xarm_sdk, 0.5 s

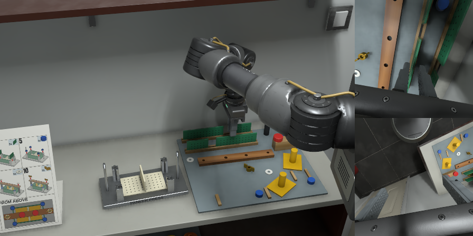R 381 -62 450, 0 0 -100, 0 100 0, 110. L 567 363 82, 0 0 -100, 98 20 0, 18. Base. Camera -712 527 1066, 81 2 -59, 1 -100 -1
right.set_servo_cartesian([381.5, -61.7, 450.4, 180.0, -0.1, -180.0])
right.set_gripper_position(850)
left.set_servo_cartesian([567.1, 363.4, 81.5, -179.9, -0.1, 101.6])
left.set_gripper_position(139)
base.move(0.0, 0.0, 0.0)

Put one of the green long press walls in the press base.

right.set_servo_cartesian([381.3, -62.0, 450.3, 180.0, -0.1, -180.0])
left.set_servo_cartesian([567.9, 363.0, 56.4, -180.0, -0.1, 101.6])
